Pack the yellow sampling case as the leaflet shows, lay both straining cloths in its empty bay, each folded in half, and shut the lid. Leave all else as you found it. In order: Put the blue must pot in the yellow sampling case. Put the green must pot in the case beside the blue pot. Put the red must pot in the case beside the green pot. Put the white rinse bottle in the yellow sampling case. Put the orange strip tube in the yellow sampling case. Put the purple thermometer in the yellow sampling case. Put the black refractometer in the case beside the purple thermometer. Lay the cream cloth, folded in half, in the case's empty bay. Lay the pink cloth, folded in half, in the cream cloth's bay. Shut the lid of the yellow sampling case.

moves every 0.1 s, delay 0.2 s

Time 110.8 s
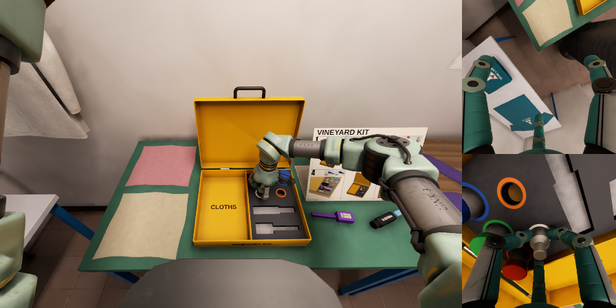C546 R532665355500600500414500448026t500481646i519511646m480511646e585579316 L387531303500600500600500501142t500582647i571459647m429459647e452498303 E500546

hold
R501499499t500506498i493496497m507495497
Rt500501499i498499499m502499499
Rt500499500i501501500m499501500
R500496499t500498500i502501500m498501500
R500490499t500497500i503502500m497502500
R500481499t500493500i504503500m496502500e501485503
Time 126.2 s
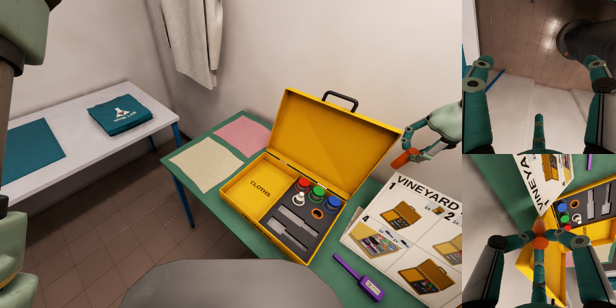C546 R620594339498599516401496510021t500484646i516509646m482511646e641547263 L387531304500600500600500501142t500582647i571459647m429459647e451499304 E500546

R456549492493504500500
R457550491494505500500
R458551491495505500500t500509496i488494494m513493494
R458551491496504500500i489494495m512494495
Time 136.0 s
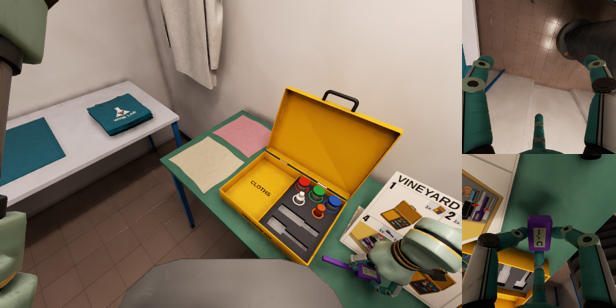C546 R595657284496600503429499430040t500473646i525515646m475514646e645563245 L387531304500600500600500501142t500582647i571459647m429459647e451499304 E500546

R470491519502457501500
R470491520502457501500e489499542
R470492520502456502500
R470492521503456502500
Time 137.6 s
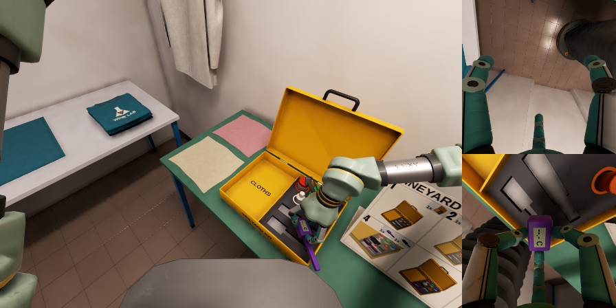C546 R556649312487599491593509465040t500473646i525515646m476514646e622557296 L387530304500600500600500501142t500582647i571459647m429459647e451498303 E500546

R472518518500461503500
R479524513500471502500
R487525507500482501500
R495519502500491500500i482488492m517489493
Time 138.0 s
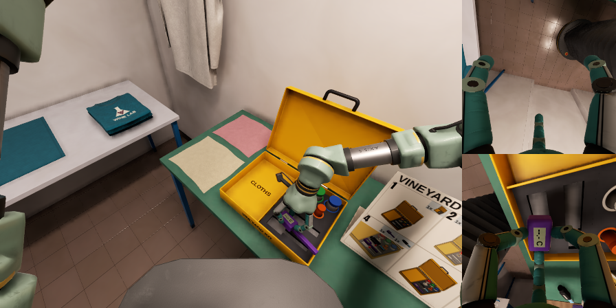C546 R547652319490598485599511511040t500473646i525515646m476514646e609557307 L387530303500600500600500501142t500582647i571459647m429459647e452498303 E500546

hold
hold
R500499499
hold
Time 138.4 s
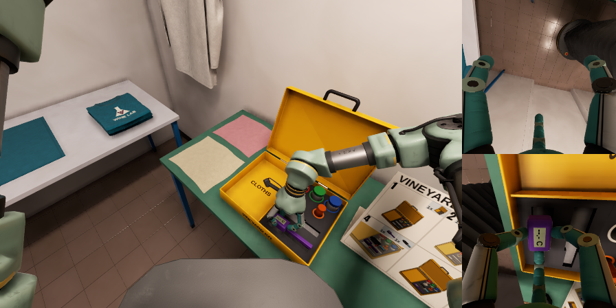C546 R544659320493598483595512527040t500473646i525515646m476514646e603561311 L387530303500600500600500501142t500582647i571459647m429459647e452498303 E500546

hold
R499499500
R498501501
R498503502499499500500
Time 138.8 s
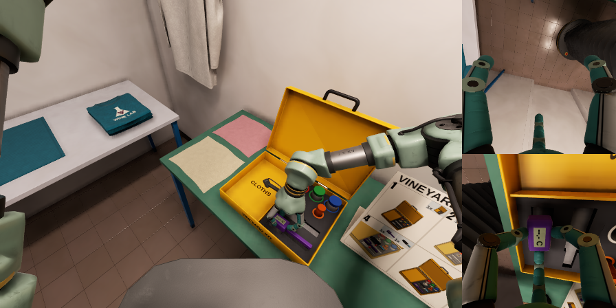C546 R544660321493598483595512528040t500473646i525515646m476514646e603561311 L387530303500600500600500501142t500582647i571459647m429459647e452498303 E500546

R498504502
R499504501
R499504499
R500505499
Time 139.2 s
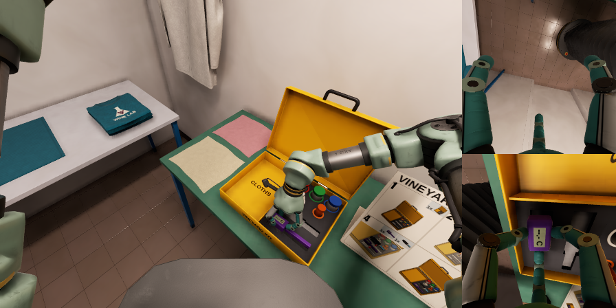C546 R543661322493598482595512528040t500473646i525515646m476514646e602562312 L387530303500600500600500501142t500582647i571459647m429459647e452498303 E500546

R500504499501500499500
R501503500
R500501499504500496500
R498501497508500493500
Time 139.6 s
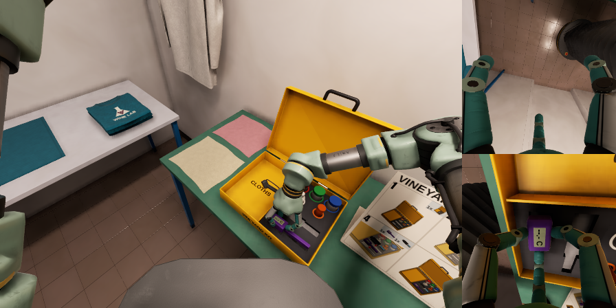C546 R543663322493598483595512528040t500473646i525515646m476514646e601564312 L387530303500600500600500501142t500582647i571459647m429459647e452498303 E500546

R496501496510500491500
R495501497509500491500
R496501498508500494500i483487492
R498501498506500499500e499509499
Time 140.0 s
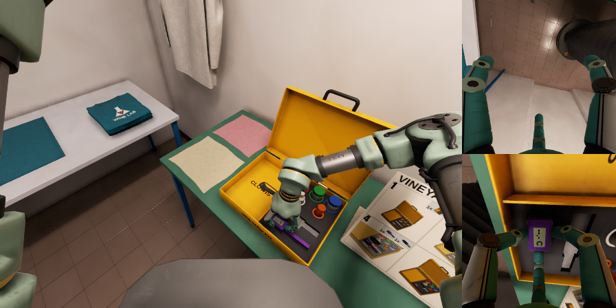C546 R543664321500600490596502529040t500473646i525515646m476514646e598563314 L387530303500600500600500501142t500582647i571459647m429459647e452498303 E500546

R500502497505500502500
R501503497504500504500
R501503498
R501504498
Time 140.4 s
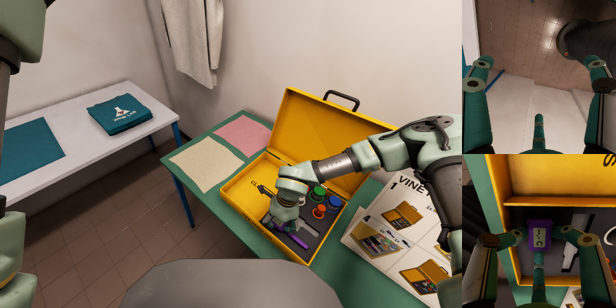C546 R542665321502600497596499529040t500473646i525515646m475514646e597565314 L387531303500600500600500501142t500582647i571459647m429459647e452498303 E500546

hold
hold
hold
hold
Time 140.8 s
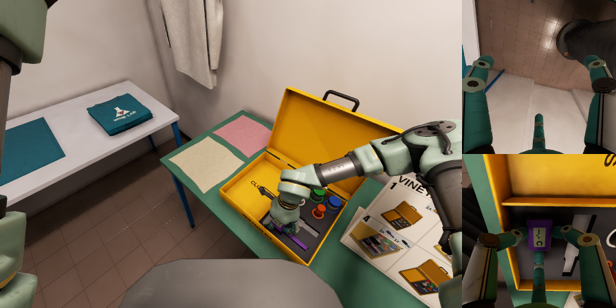C546 R542667321500600499596500529040t500473646i525514646m476514646e598566313 L387531303500600500600500501142t500582647i571459647m429459647e452498303 E500546

R500500499t500511496i487491495m512492495
Rt500503499i496497499m504498499
R500499499t500499500i501500500m499500500
R500497499t500498500i502501500m498501500
R500491499t500497500i503502500m497502500
R501484497t500495500i503502500m496502500
R509474491501498500500t500487500i511506500m490506500
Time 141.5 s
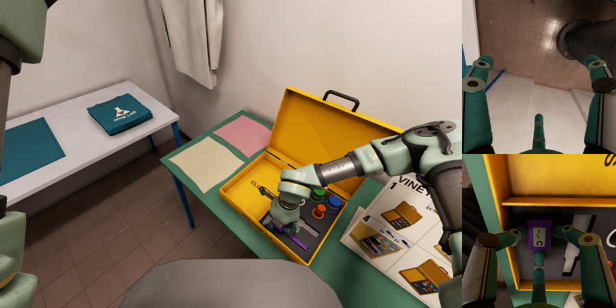C546 R542666321500600499596500529044t500471647i527515646m474515646e599567313 L387531303500600500600500501142t500582647i571459647m429459647e452498303 E500546

R519469483501495500500i509505500
R532471473500491500500m493504500e537482477
R541479465500489500500e545490468
R547489460500487500500e551500459
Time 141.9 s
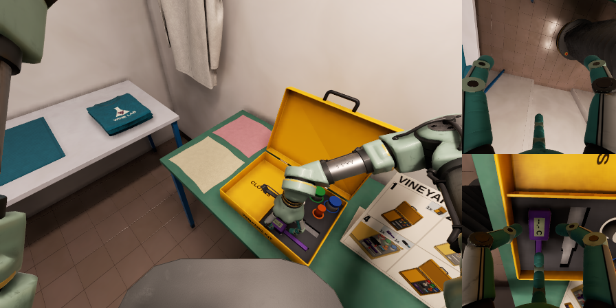C546 R545660319500600500595500531063t500460647i535520647m466520646e603561311 L387531303500600500600500501142t500582647i571459647m429459647e452498303 E500546

R549496459500486500500e554510450
R550499458500486500500e554511443
R551500458500486500500e550511437
R550500457500486500500e548509430
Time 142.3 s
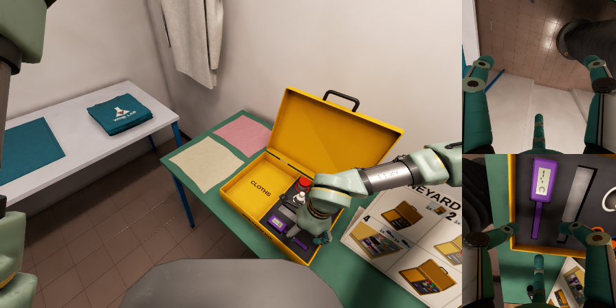C546 R559655308500600500590500544069t500457647i537521646m463521646e619560299 L387531303500600500600500501142t500582647i571459647m429459647e452498303 E500546

R550501457500485500500e543509424
R551501458500485500500e537505420
R551501459500485499500e532500418
R551501459500486499500e524496418
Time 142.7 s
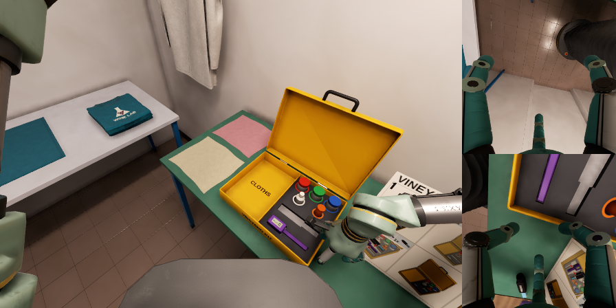C546 R576655294500600500582500558069t500457647i537521646m463521646e635563276 L387531303500600500600500501142t500582647i571459647m429459647e451498303 E500546

R551500458500486499500
R550500457500486499500
R549500457500485500500
R549501457500485500500
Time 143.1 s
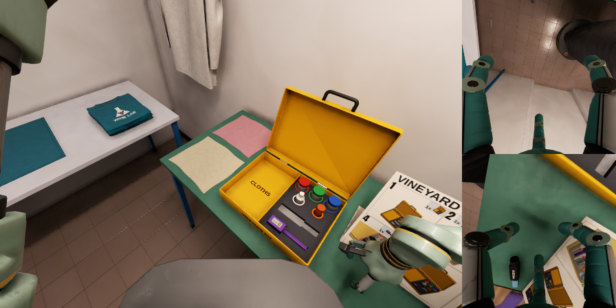C546 R593656281500600500571500570069t500457647i537521646m463521646e645563248 L387531304500600500600500501142t500582647i571459647m429459647e451498304 E500546

R549501457500485500500
R550501457500486499500e490482436
R549502458500486499500e488482444
R546505461500487500500
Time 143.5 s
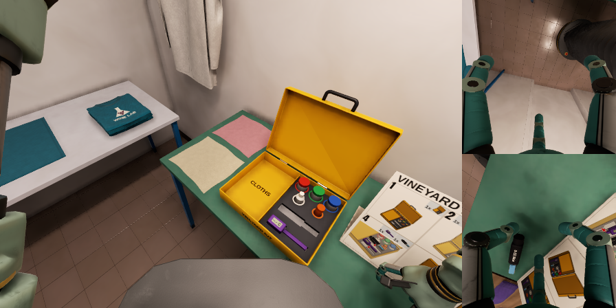C546 R610657268500600500558500581069t500457647i537521646m463521646e645557222 L387531304500600500600500501142t500582647i571459647m429459647e451498304 E500546

R541509466500488500500e492484476
R530512474500491500500e497487493
R520512483500494499500e501491504
R510508491e502495506
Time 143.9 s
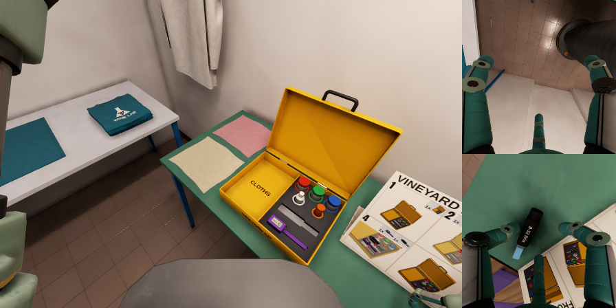C546 R626659255500600500545500589069t500457647i537521646m463521646e642551206 L387531304500600500600500501142t500582647i571459647m429459647e451499304 E500546

R504504496e501500504
R500501498500499500500e501500503
Re500502500
hold
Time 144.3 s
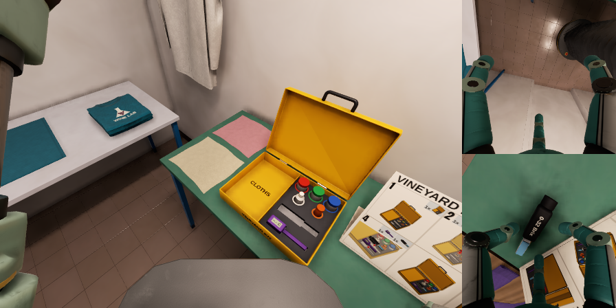C546 R631663251500600500541500591069t500457647i537521646m463521646e642549207 L387531304500600500600500501142t500582647i571459647m429459647e451499304 E500546

hold
hold
R498506500t500505500i496498500m504498500e504500511
R497513501e506504520
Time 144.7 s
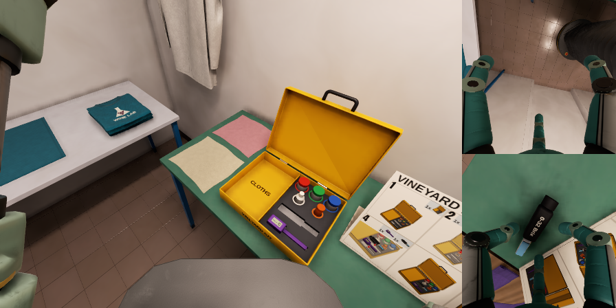C546 R631662251500600500540500592069t500457647i537521646m463521646e642549207 L387531304500600500600500501142t500582647i571459647m429459647e451498304 E500546

R497520501t500505500i496498500m504498500e507509524
R498523500t500505500i496498500m504498500e507511528
R499522500t500505500i496498500m504498500e506511525
R499518499t500505500i496498500m504498500e505508522
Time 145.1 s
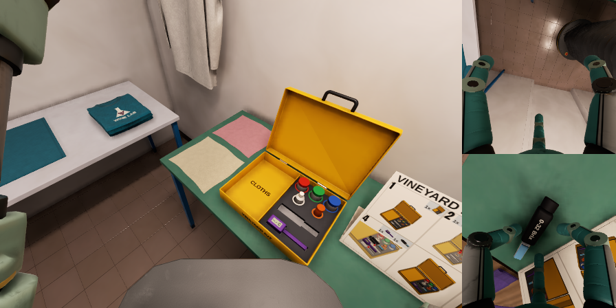C546 R631666251500600500540500592061t500462647i534520646m467520646e643551211 L387531304500600500600500501142t500582647i571459647m429459647e451499304 E500546

R499511498t500505500i496497500m504498500e503506515
Rt500505500i496497500m504498500
Rt500505500i496498500m504497500
R499499499t500500499i496498500m504497500
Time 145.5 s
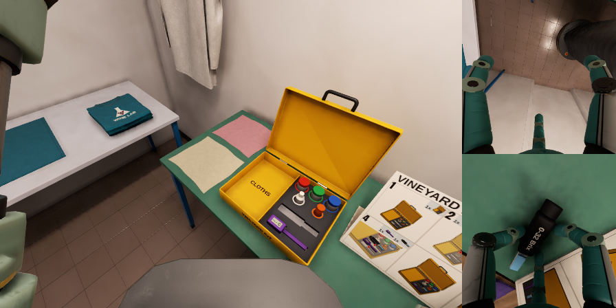C546 R631673251500600500540500592051t500468647i530517646m471517646e645553218 L387531304500600500600500501142t500582647i571459647m429459647e451498304 E500546

Rt500499500i499499500
Ri501500500m504497500
Rm504497500
Rm504497500
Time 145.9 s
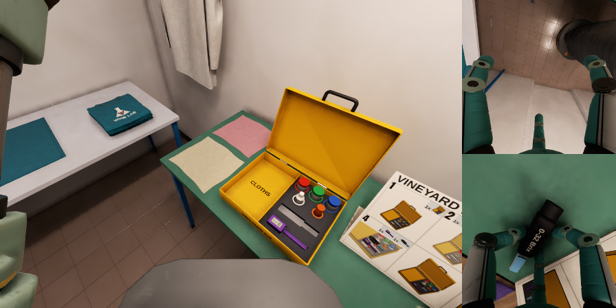C546 R631674251500600500540500592045t500469647i526515647m475515647e645554219 L387531304500600500600500501142t500582647i571459647m429459647e451499304 E500546

Rm505497500
Rm505496500
Rm505496499
Rt500501500i499500500m502498499
Rt500508498i492495498m508494496
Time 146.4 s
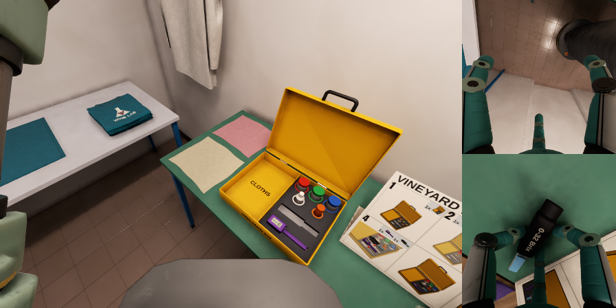C546 R631674251500600500540500592043t500468647i527516647m479514648e645554219 L387531304500600500600500501142t500582647i571459647m429459647e451499304 E500546

Rt500514495i485491494m514490492
Rt500518493i481489491m519487489
Ri487491493m515487491
Rt500519493i493492496m511486493
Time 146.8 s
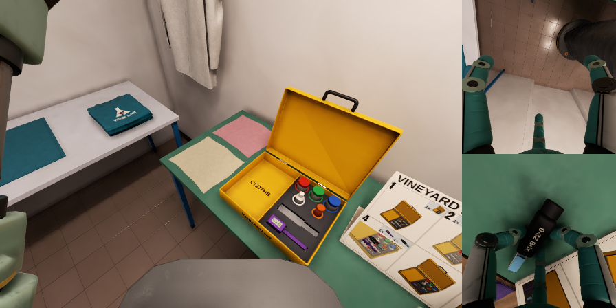C546 R631674251500600500540500592033t500470647i520513644m484513645e645554219 L387531304500600500600500501142t500582647i571459647m429459647e451499304 E500546

Rt500517494i498492499m507485495
Rm506484495
Ri498491498m505483494
hold
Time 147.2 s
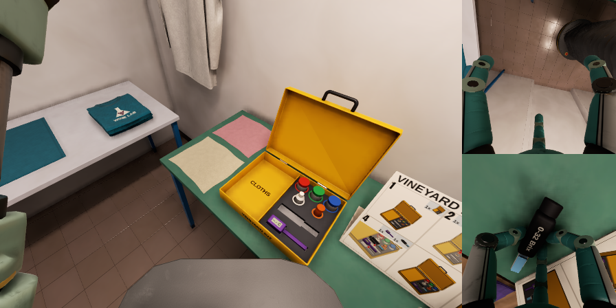C546 R631674251500600500540500592028t500470647i515512643m489513644e645554219 L387531304500600500600500501142t500582647i571459647m429459647e451499304 E500546

Rt500518493i499491498m504483494
R499492499
R499479499i500491498m503482494
R498462500
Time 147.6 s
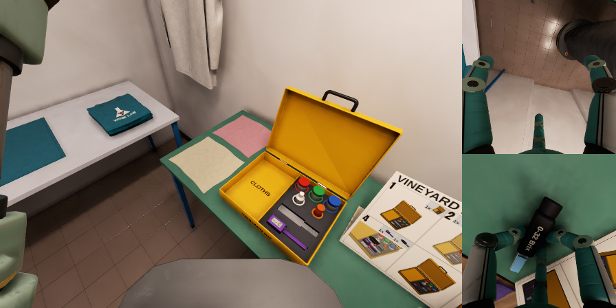C546 R631674251500600500540500592028t500469647i515511643m489512644e645554219 L387531304500600500600500501142t500582647i571459647m429459647e451499304 E500546

R496447502
R488443510501501499500t500520493i501492499m502482495
R478449522501503499500e495485488
R467463535501504498500t500520492i502491499e502505508
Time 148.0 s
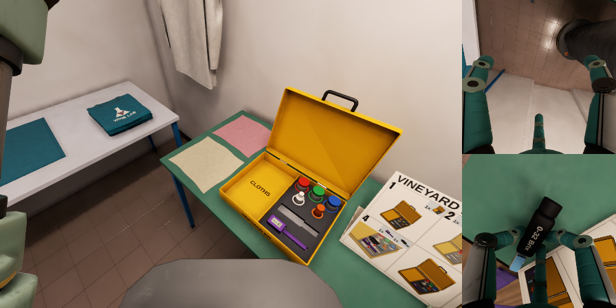C546 R630662252500600500540500592028t500468647i515510643m488511644e643548212 L387531304500600500600500501142t500582647i571459647m429459647e451499304 E500546

R460478545501506498500
R456490549501506498500i504490499m503484494
R454495551502507498500
R453496551502507498500
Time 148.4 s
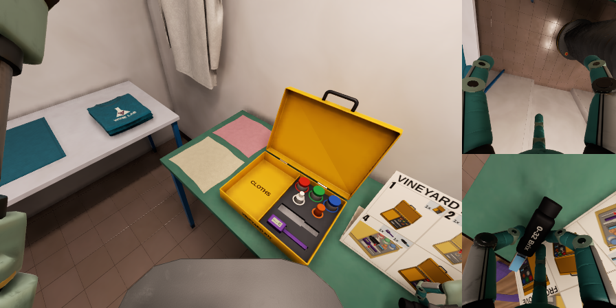C546 R620650263502600501545498589028t500468647i515510643m488510645e643546212 L387531304500600500600500501142t500582647i571459647m429459647e451499304 E500546

R453496550502507498500
R453496550502506498500
R453496550502506498500
R453496551502507498500e485529579
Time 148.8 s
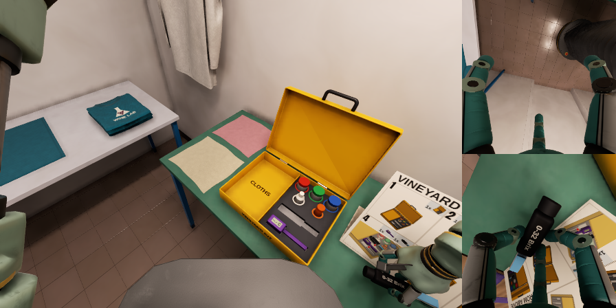C546 R605649280504600502552496586028t500468647i516509643m488510644e646556231 L387531304500600500600500501142t500582647i571459647m429459647e451498304 E500546

R453496551501507498500
R453495551501507498500
R453496551501506497500m501484495
R453496550502506497500
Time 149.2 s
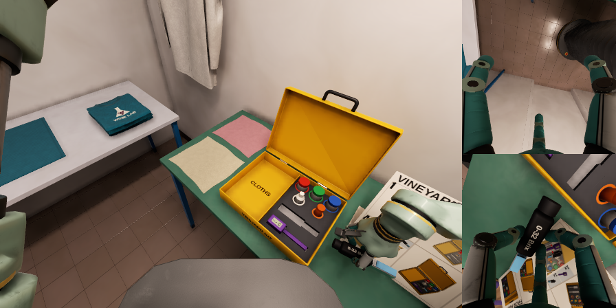C546 R590649297507600503558493581028t500467647i516509643m488510644e643567256 L387531304500600500600500501142t500582647i571459647m429459647e451498304 E500546

R453496550502506498500
R453496550502507498500
R453498550502507498500
R457505546502506498500
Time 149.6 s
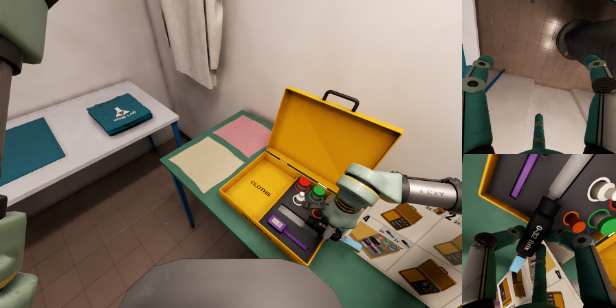C546 R575648314510599504563490577028t500467647i516509643m488510644e632573279 L387531304500600500600500501142t500582647i571459647m429459647e451498303 E500546

R464518539502505498500
R474527527501503499500
R486531514
R494525505
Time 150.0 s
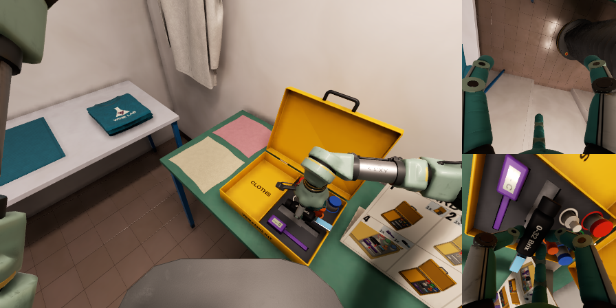C546 R561652329513599505568488572028t500467647i516509643m488510644e618577296 L387531303500600500600500501142t500582647i571459647m429459647e452498303 E500546

R499514500
hold
hold
hold
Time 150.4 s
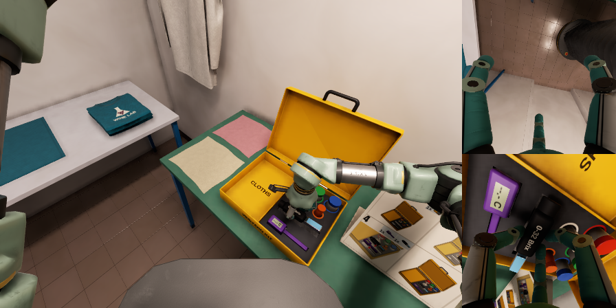C546 R559660332513599505569488571028t500467647i516509643m488510644e612582299 L387531303500600500600500501142t500582647i571459647m429459647e452498303 E500546

hold
R501499498500501500500
R502501498500503501500
R504502497500504501500
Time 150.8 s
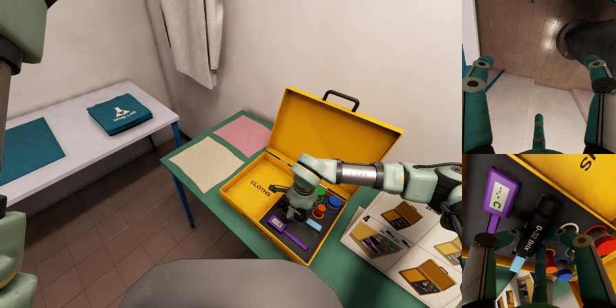C546 R559660332513599505569487571028t500467647i516509643m488510644e613582299 L387531303500600500600500501142t500582647i571459647m429459647e452498303 E500546

R504503497500504501500
R503503498
R501503499
R499504499
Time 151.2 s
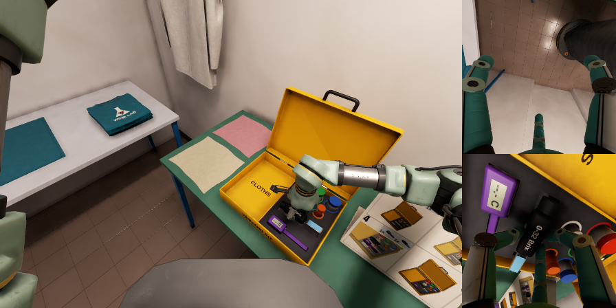C546 R560661331512599504572488569028t500467647i516509643m488510644e614583298 L387531303500600500600500501142t500582647i571459647m429459647e452498303 E500546

R499504499
R498503498499500501500
R499502499497500503500
R501501500493500507500
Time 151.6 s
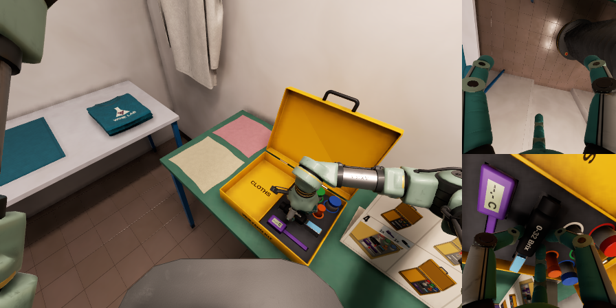C546 R560663331512599504572488568028t500467647i516509643m488510644e613584298 L387531303500600500600500501142t500582647i571459647m429459647e452498303 E500546

R502501502491500509500
R502501503491500509500
R501501503494500508500
R501502501498500506500
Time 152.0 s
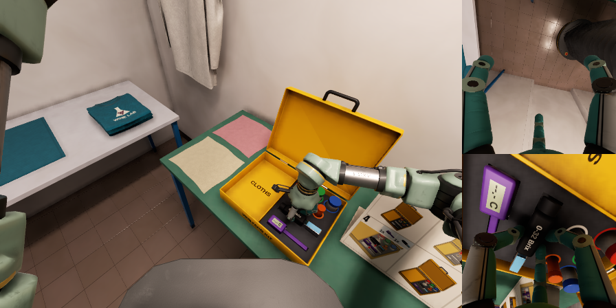C546 R560664331505600497573499569028t500467647i516509643m488510644e614585297 L387531303500600500600500501142t500582647i571459647m429459647e452498303 E500546

R501502500501500505500
R501503498503500504500
R501503498503500503500
R501503498
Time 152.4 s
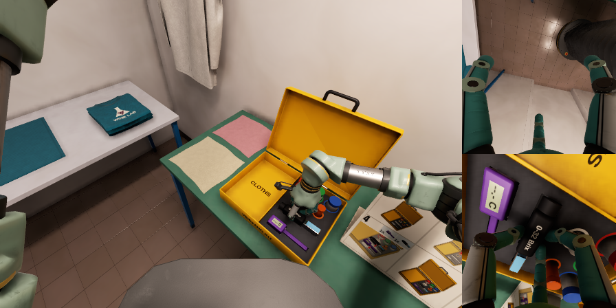C546 R561665332497600494572506569028t500467647i516509643m488510644e616586295 L387531303500600500600500501142t500582647i571459647m429459647e452498303 E500546

R501502499
hold
hold
hold
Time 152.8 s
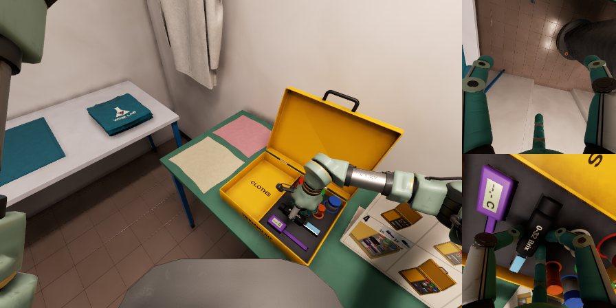C546 R561667332495600496572506569028t500467647i516509643m488510644e617587293 L387531303500600500600500501142t500582647i571459647m429459647e451498303 E500546

hold
R500500498t500512496i501497500m502492498
Rt500501500i500499500m500499500
R500499498t500499500i501501500m499501500
R500496499t500498500i503501500m497501500
R499487499t500497499i504502500m496501500
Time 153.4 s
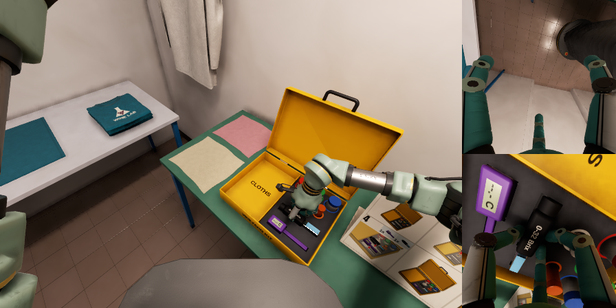C546 R561667332495600496572506569029t500466647i516510643m489511644e617587293 L387531303500600500600500501142t500582647i571459647m429459647e452498303 E500546

R498476499t500494499i510505501m488505501
R491463497t500491499i514508502m479509501
R483455494t500495500i513507503m482507502
R473452491501500499500t500501500i509505502
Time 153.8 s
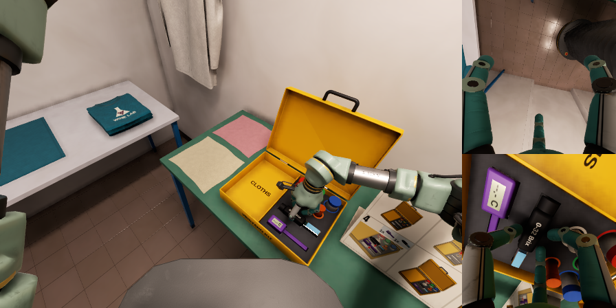C546 R561663332495600496572506569043t500461647i522513644m481514645e618586293 L387531303500600500600500501142t500582647i571459647m429459647e451498303 E500546

R465455489501500498500
R459459487502500498500
R456461486502500498500i502501500
R455462486502500498500
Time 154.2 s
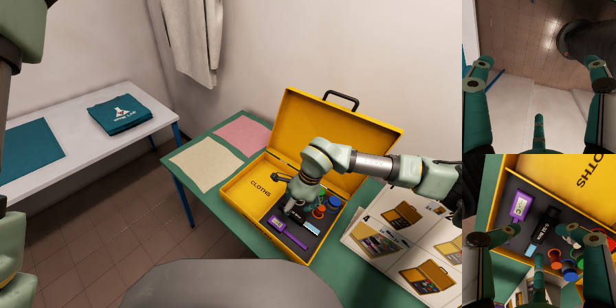C546 R552648330496600497573504569062t500460647i533519646m466520647e616579297 L387531303500600500600500501142t500582647i571459647m429459647e451498303 E500546

R456464486501500498500e467489528
R461468487501500498500e467491525
R468474489
R479482493501500499500
